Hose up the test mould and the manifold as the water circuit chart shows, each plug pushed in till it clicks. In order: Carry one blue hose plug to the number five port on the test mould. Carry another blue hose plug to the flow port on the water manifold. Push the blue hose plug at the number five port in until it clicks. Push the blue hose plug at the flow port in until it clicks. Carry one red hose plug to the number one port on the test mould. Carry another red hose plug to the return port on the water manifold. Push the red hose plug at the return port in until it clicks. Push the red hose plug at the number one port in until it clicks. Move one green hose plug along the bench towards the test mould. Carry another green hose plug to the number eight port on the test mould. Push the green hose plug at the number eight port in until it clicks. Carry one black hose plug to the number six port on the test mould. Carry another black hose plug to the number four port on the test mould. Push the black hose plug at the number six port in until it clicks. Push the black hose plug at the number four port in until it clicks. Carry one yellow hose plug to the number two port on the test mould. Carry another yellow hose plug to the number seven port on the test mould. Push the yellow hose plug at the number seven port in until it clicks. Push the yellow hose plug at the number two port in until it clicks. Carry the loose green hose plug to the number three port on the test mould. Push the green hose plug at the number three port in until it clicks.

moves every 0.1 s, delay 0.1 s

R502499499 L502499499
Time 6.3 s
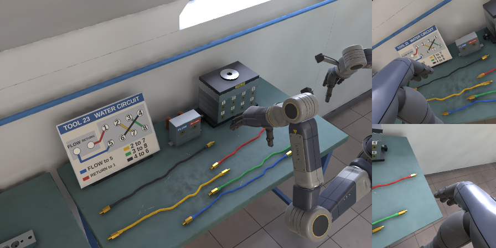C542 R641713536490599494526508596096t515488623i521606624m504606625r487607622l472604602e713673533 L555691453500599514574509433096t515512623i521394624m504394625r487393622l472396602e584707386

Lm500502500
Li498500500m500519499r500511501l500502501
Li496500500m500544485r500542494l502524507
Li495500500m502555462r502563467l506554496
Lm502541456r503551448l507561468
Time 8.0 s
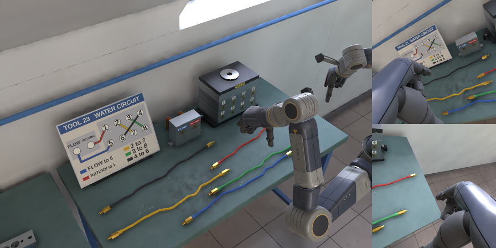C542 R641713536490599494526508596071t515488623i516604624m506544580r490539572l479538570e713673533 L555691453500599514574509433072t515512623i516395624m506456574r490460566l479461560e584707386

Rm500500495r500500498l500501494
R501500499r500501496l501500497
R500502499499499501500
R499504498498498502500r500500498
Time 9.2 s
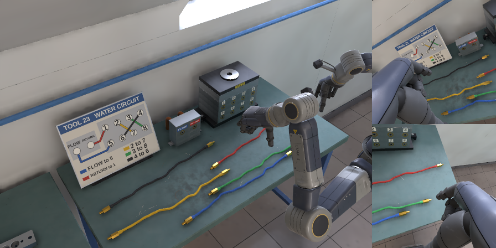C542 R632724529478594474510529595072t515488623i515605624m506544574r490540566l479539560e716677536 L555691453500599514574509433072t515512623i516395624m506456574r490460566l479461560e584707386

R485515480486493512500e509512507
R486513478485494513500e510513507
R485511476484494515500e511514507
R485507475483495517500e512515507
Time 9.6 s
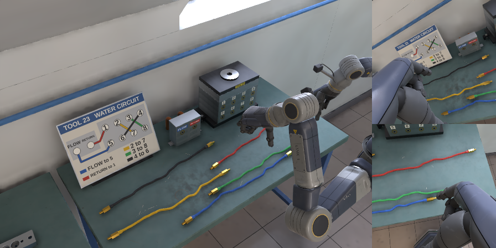C542 R624730520465580452493549587072t515488623i515606624m506544574r490540566l479539560e720681539 L555691453500599514574509433072t515512623i516395624m506456574r490460566l479461560e584707386

R486502474481497518500e513515507
R487497475480498519500e515517507
R487491477479500520500e515517506
R488485480478502521500e515516505
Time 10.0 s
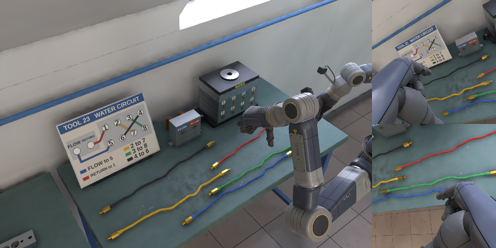C542 R617730508449552431473567569072t515488623i515606624m506544574r490540566l479539560e726688542 L555691453500599514574509433072t515512623i516395624m506456574r490460566l479461560e584707386

R490479485477503522500e517518505
R493474492476506523500e517520504
R495470499476509523500e519522504
R498467507476511523500e518521503
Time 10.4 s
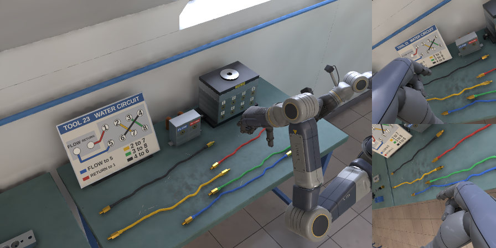C542 R611718502434506425454575547072t515488623i515606624m506544574r490540566l479539560e733695544 L555691453500599514574509433072t515512623i516395624m506456574r490460566l479461560e584707386

R503465516476513523500e518521501
R508467525476516522500e519522500
R512469534476519522500
R518473541476521521500e520523498
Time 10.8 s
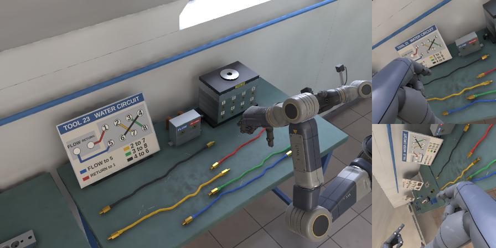C542 R612702512426458447437571532072t515488623i515606624m506544574r490540566l479539560e741703545 L555691453500599514574509433072t515512623i516395624m506456574r490460566l479461560e584707386

R524478547476523519500
R528482548474523518500
R528480540469519520500e508523496
R529482533464516521500e501521496
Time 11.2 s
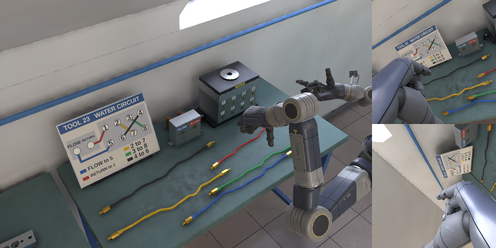C542 R621692531430429488429564530072t515488623i515606624m506544574r490540566l479539560e750711544 L555691453500599514574509433072t515512623i516395624m506456574r490460566l479461560e584707386

R531489530463515521500e497519496
R534497529465515521500e497519496
R537505527466515520500e498517496
R539513524467515519500e497516495
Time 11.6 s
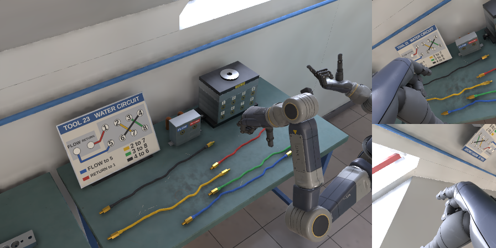C542 R637688550463422550415551516072t515488623i515606624m506544574r490540566l479539560e750719542 L555691453500599514574509433072t515512623i516395624m506456574r490460566l479461560e584707386

R539519520468516517500e497516496
R539524516469516516500e496515496
R538530512470515516500e497515495
R535536509469514517500e497514494
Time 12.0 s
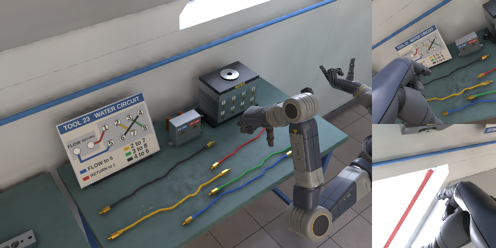C542 R655699560495450586408536516072t515488623i515606624m506544574r490540566l479539560e750726540 L555691453500599514574509433072t515512623i516395624m506456574r490460566l479461560e584707386

R529542506467513518500e497513494
R524546503468513518500e496513494
R522545498470513516500e497511495
R520540494472513515500e497511495
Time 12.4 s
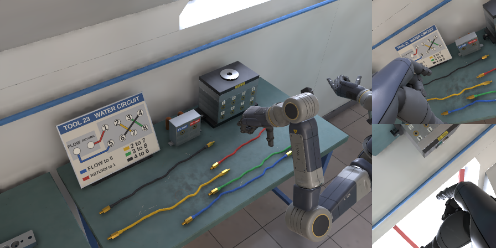C542 R667717563518491598404522520072t515488623i515606624m506544574r490540566l479539560e750732537 L555691453500599514574509433072t515512623i516395624m506456574r490460566l479461560e584707386

R519536491475513513500e497510495
R517532489479513511500e497508496
R516527488482512509500e498507496
R514523488484511507500e498506496
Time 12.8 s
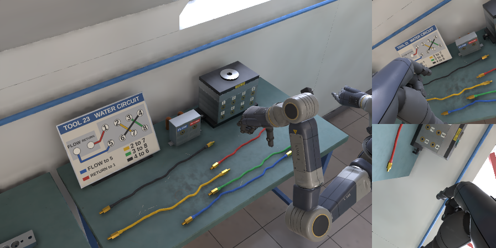C542 R676737559535536586407512533072t515488623i515606624m506544574r490540566l479539560e749736535 L555691453500599514574509433072t515512623i516395624m506456574r490460566l479461560e584707386

R512519489487510506500e498506497
R510515490490508505500e498505497
R508511492492507503500e499503499
R507507494494505502500e499502499
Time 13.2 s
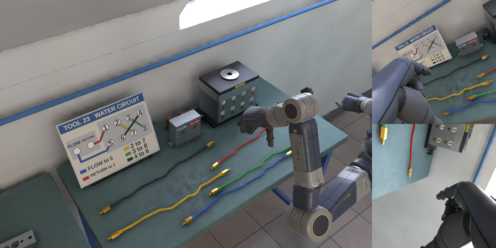C542 R681746554542554573411511544072t515488623i515606624m506544574r490540566l479539560e749739534 L555691453500599514574509433072t515512623i516395624m506456574r490460566l479461560e584707386

R504504496496503501500e500502499
R503501498e500501499
R502500499
hold
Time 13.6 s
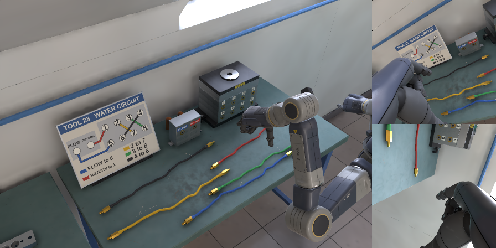C542 R682747552545558568412513547072t515488623i515606624m506544574r490540566l479539560e749740533 L555691453500599514574509433072t515512623i516395624m506456574r490460566l479461560e584707386

hold
hold
hold
R502499499
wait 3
L501501500
L499506501498499500500
L495515502495498501500
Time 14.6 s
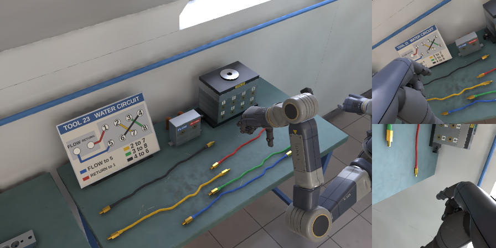C542 R682747552545558568412513547072t515488623i515606624m506544574r490540566l479539560e749740533 L555691453500599514574509433072t515512623i516395624m506456574r490460566l479461560e584707386

L492526504492497501500e497512506
L490535505489497501500e496515509
L489543507486497502500e496517511
L491548508483498504500e496520513
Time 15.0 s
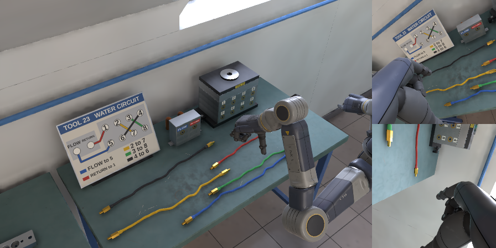C542 R682747552545558568412513547072t515488623i515606624m506544574r490540566l479539560e749740533 L551705455498600499577501436072t515512623i515395624m506456574r490460566l479461560e583711388

L495552509481499505500e496523516
L499554511480501507500e498524516
L504554513479504509500e499525518
L510551515479506510500e500526520
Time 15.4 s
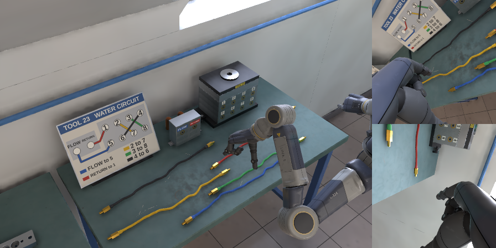C542 R682747552545558568412513547072t515488623i515606624m506544574r490540566l479539560e749740533 L548728459490595471577489437072t515512623i515395624m506456574r490460566l479461560e582721394

L516546517480509511500e501527521
L521540519483511512500e503526521
L525534521485513513500e504524520
L529528522488515513500e506523520
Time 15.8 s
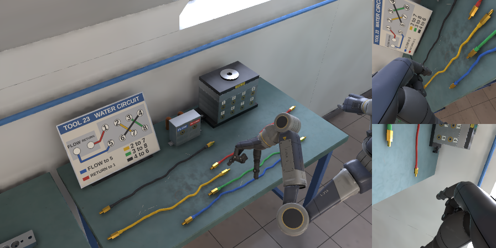C542 R682747552545558568412513547072t515488623i515606624m506544574r490540566l479539560e749740533 L554748466469580448570483431072t515512623i515395624m506456574r490460566l479461560e582732403

L532522522491515513500e508523519
L533516520493515512500e508520518
L532511518495514510500e508517515
L530508516498512508500e507514513
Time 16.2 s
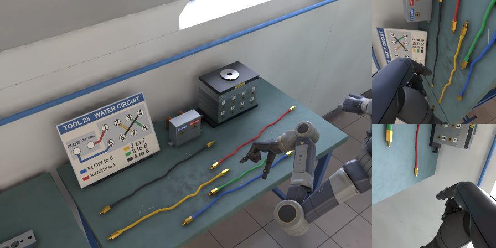C542 R683747552545558568412513547072t515488623i515606624m506544574r490540566l479539560e749740533 L567756476443564449556484418072t515512623i515395624m506456574r490460566l479461560e585742411

L526505513499510506500e506512511
L520503509500508504500e505509508
L514501505500505503500e503506505
L508500502500503502500e502503503
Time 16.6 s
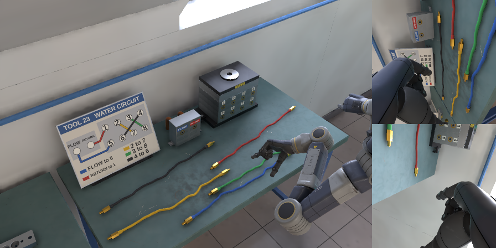C542 R683747552545558568412513547072t515488623i515606624m506544574r490540566l479539560e749740533 L576758481432559456546487412072t515512623i515395624m506456574r490460566l479461560e588747416

hold
hold
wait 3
L501499498
hold
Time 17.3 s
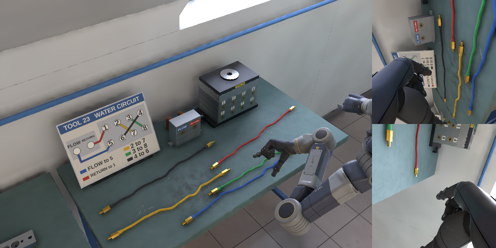C542 R683747552545558568412513547072t515488623i515606624m506544574r490540566l479539560e749740533 L577758482430558458544488411072t515512623i515395624m506456574r490460566l479461560e589748416

hold
hold
R507507497500503501500t500506502i500494502 L501503499t500494502i500506502
R513514495500506501500t500512501i500489501 L502508499t500488501i500511501
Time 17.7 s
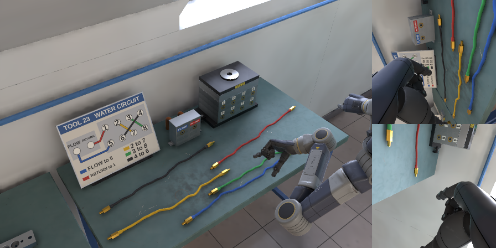C542 R683748552545558568413512547071t515488623i515605624m506544574r490540566l479539560e749740533 L577758481430558458543488411072t515512623i515395624m506456574r490460566l479461560e589748416

R516518493501510500500i500488501 L502510499i500512501
R516519493501514500500t500511500i500489500 L501511500t500489500i500511500
R514518494500514500500t500511500i500488500e496516489 L501511500t500489500i500512500
R511515495500512500500t500512500i500488500e494536470 L500509499t500488500i500512500
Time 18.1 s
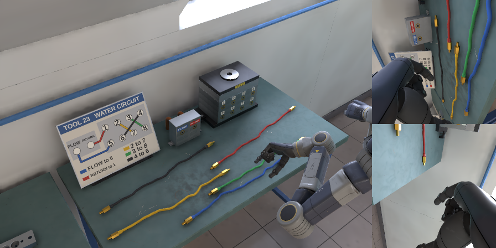C542 R690756549555558560422511561050t515502624i516590625m506544574r490540566l479539560e750745530 L578763482430558458544488411050t515498624i516410625m506456574r490460566l479461560e590749414

R512514495500511500500t500512500i500489500e494544459 L501507499t500488500i500511500
R515516494500512500500t500511500i500488500e495537458 L501508499t500489500i500512500
R517519494501515500500t500510500i500490500e495531458 L501511499t500490500i500510500
R517521494501517500500t500508500i500495500e494526459 L501512499t500492500i500505500
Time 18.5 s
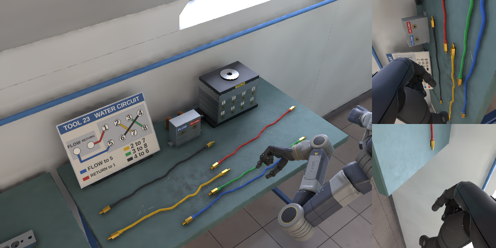C542 R695762547564558550432512573030t515515625i516577626m506544574r490540566l479539560e748760515 L577766481430558458544488411030t515485625i516423626m506456574r490460566l479461560e591750412

R516521494500516500500t500502499i500495499l500500499e494520465 L501511499t500498499i500505499l500500499
R514518495500513500500t501516496i502480495m500500498r500501498l500500498e496514471 L501510500t501484496i502520495m500500498r500500497l500500498
R512514496500510499500t500503499i500496499m501500500r500501500l500500499e497510476 L501507500t500497499i500504499m501500500r500500499l500500499
R508508497501506499500t501514497i501488497m500500498r500501498l500500499e498506483 L502504499t501486497i501512497m500500498r500500498l500500499
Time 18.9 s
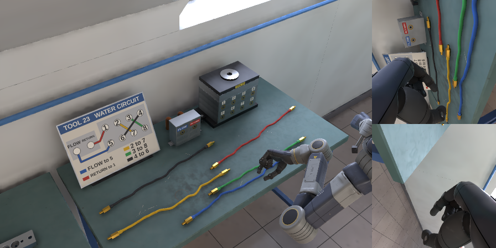C542 R702771544574558534451511586016t515524624i516566624m506544574r490540566l479539559e746770499 L577772481430558458544488411016t515476624i516434624m506457574r490460566l479461559e592750411

R504503498501503500500t499494502i498511503m500500501r500500501l500500501 L501502499t499506502i498489503m500500501r500500501l500500501
hold
Rm500500502 Lm500500502
Lr500500501
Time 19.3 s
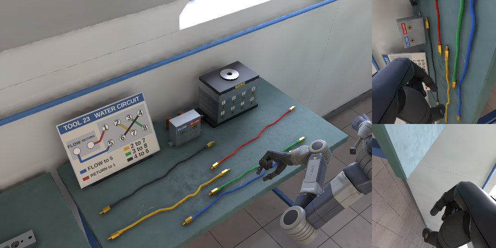C542 R704773543576558530456511589015t515525624i515569626m506544574r490540566l478539559e745771495 L577773481430558458544488411015t515475624i515432626m506457574r490460565l479461559e592750410

B501503501
B505511506
R500500499 B510523512
B514534518
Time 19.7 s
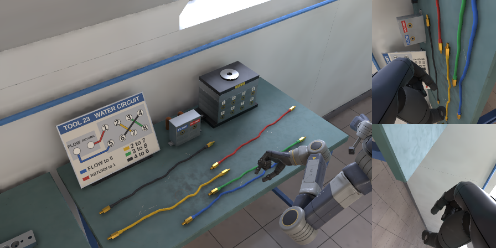C542 R700773543575558531455511589018t515524624i515570626m506544574r490540566l478539559e743771495 L575772480430557457545488411018t515476624i515430626m506457574r490460566l479461559e590750409

B518544523
B521551527
B522556529
B523558530
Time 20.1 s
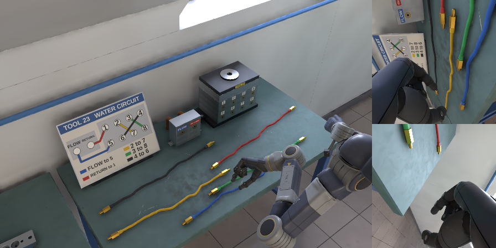C542 R669773542573558536449511585018t515524624i515570626m506544574r490540566l478539559e718771497 L548773470434558452551488415018t515476624i515430626m506457574r490460566l479461559e572750401

B523557530
B521553528
B518547525
B516539520
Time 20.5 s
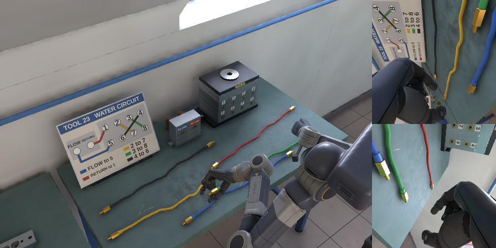C542 R633773538570557543442511580018t515524624i515570626m506544574r490540566l478539559e686771497 L519773455438558447558488420018t515476624i515430626m506457574r490460566l479461559e549750389

B512529515
B507517509
hold
hold
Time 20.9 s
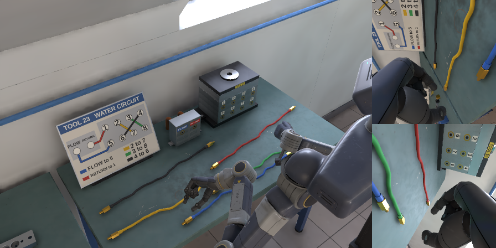C542 R616773534568557545439511578018t515524624i515570626m506544574r490540566l478539559e669771495 L506773447441558444561488422018t515476624i515430626m506457574r490460566l479461559e537750381

hold
hold
hold
hold
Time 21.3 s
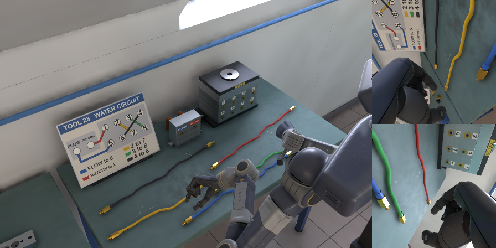C542 R618773535568558545439511578018t515524624i515570626m506544574r490540566l478539559e669771496 L508773448440558444561488422018t515476624i515430626m506457574r490460566l479461559e537750381

hold
hold
hold
hold
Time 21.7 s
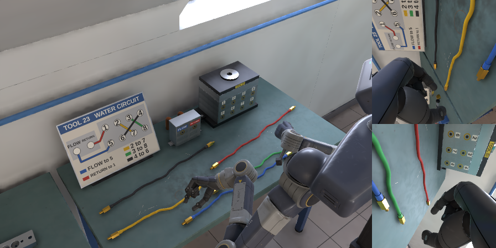C542 R618773535568558545439511578018t515524624i515570626m506544574r490540566l478539559e669771496 L507773448440558444561488422018t515476624i515430626m506457574r490460566l479461559e537750381

R501507499501500501500t500506500i500493500e503504489 L501509501
R501514499e506507478 L502520503
R501517499501500501500t500506500i500493499e507506477 L503530505500501500500
R501517499502500502500t500505500i500496499 L503536506
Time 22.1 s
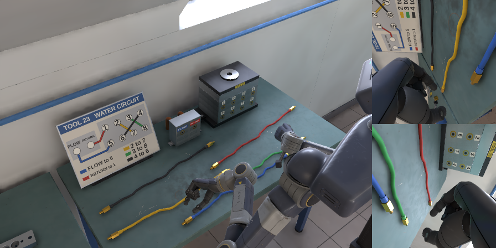C542 R618777535568558546439510578010t515528624i515564626m506544574r490540566l478539559e670773491 L508779449440558444561488422018t515476624i515430626m506457574r490460566l479461559e538751381

R502518499t501506499i501491498m500500499r500500499l501500499 L503535505500501500500
R501518500502500501500t500502500i500499500m499500500r500500501l501500500 L503530504
R501517500502500502500t501507498i501494498m500500499r500500499l500500499 L502525502
R501517499502501502500t500499501i500504501m500500501r500500501l500500501 L502521501501501500500
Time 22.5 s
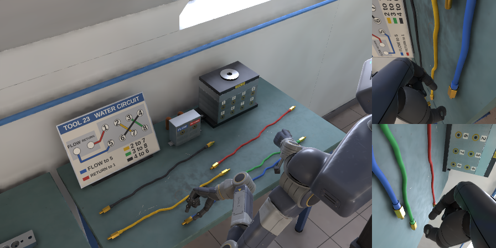C542 R618784535567558547439507579002t515533624i516558625m506544574r490540566l479539559e673774483 L508792451440557445560488421018t515476624i515430626m506457574r490460566l479461559e540753382

R502518498 L501518500
R501517499502500501500 L501515500
R501516499502500502500t500499500i499501500 L501509500
R501516499m500500499
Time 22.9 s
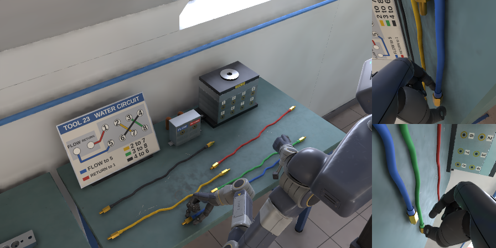C542 R618793535566558548439503579005t515533625i516561625m506544575r490540567l479539560e675775476 L508801451439557446560488421018t515476624i514431626m506457574r490460566l479461559e541754383

R501515500 Li501499500
R501512500t500496500i500504500
R501508500t500495500i500506500 Li501499500
R501505500t500495500 Li501498500
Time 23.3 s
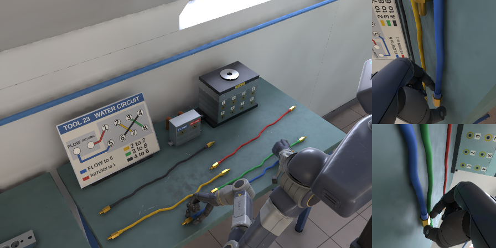C542 R618799534566558548439503579007t515531625i516562625m506544574r490540567l479539560e675775471 L508801451439557446560489421018t515477624i514431625m506457574r490460566l479461559e541754383

R500504500
R500504499
R500503499
Rt500496500i499504500 Li502498500
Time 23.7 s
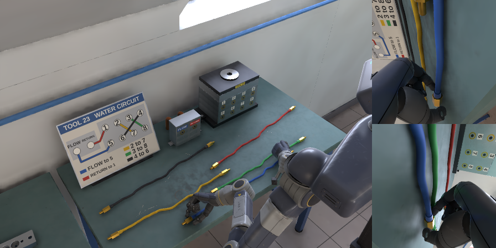C542 R618801534565558548439502579012t515527624i516566625m506544574r490540567l479539560e675775470 L508801451439557446560489421018t515477624i514431625m506457574r490460566l479461559e541754383

R501500500t500487500i499513500
Rt500483500i499517500 Li502497501
Rt500486500i500513500
hold
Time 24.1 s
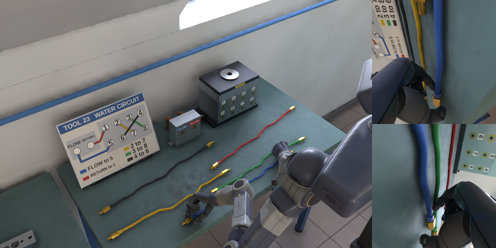C542 R618801534565558548439502579033t515514625i515580625m506544574r490540567l479539560e675775470 L508801451439557446560489421018t515477624i515430625m506457574r490460566l479461559e541754383

hold
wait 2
R500500499
R497500497 Li501497501
R493500494
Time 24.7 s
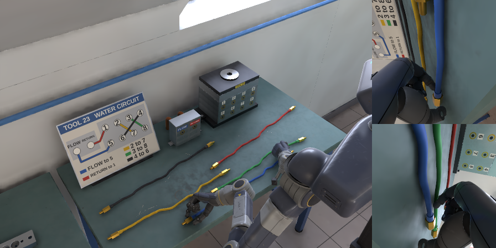C542 R618801534565558548439502579039t515509625i515584625m506544574r490540567l479539560e675775470 L508801451439557446560489421018t515477624i515430625m506457574r490460566l479461559e541754383

R491499493
R492500493t500506500i500495500
R498500497t500514500i500488500 Li501496501
R503499501i500488500
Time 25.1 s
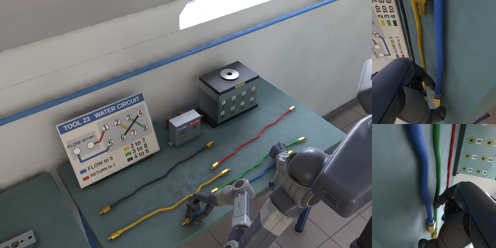C542 R615801532565558548439502579039t515509625i515584625m506544574r490540567l479539560e674775478 L508801451439557446560489421018t515477624i515430625m506457574r490460566l479461559e541754383

R505499503t500506499i500495499r500500499l500500499 L502502499
R505499503t501519495i502481495m500500498r500500497l500500498
R505500504t500501500i500498500m500500501r500500499l501500500
R505500504t502514497i502485497m500500499r500500499l501500499
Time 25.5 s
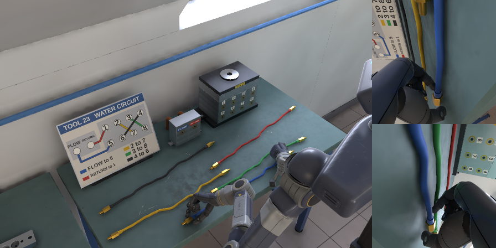C542 R615801532565558548439503579020t515522624i515572625m506544574r490540566l478539559e675775475 L508801451439557446560489421018t515477624i515430626m506457574r490460566l479461559e541754383

R505500504496500497500t500492502i499507502m500500501r500500501l500500501
R504501503493500494500r500500501e498499521
R502501502494500496500t499491502i498509502m500500501e499499518 Li502496500
R502501501t499496501
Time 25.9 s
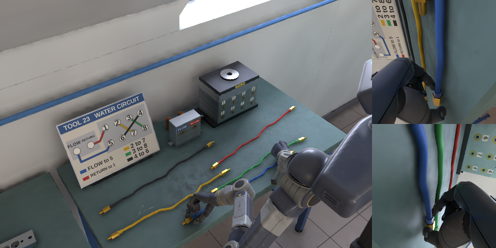C542 R617801534568558545440509579013t515526624i516567624m506543574r490540565l478539559e675775477 L508801451439557446560489421018t515477624i515430626m506457574r490460566l479461559e541754383

R501501500t500499500
R501501500500500500500i500504501
hold
Li501497501
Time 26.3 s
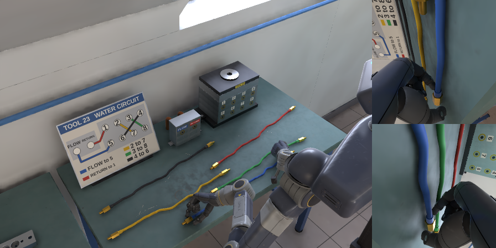C542 R618801534569558544440512579018t515523624i515569625m506543574r490540566l478539560e674775478 L508801451439557446560489421019t515477624i515429625m506457574r490460566l479461559e541754383

Rt500504500i500498500 Lt500496500i500501501
Rt500505500i500496500 Lt501495500i500503500
Ri501495500 Lt500495500i500505500
Rt500504500i501495500 Lt500496500i500506500
Rt500504500i501494500 Lt500496500i501505500
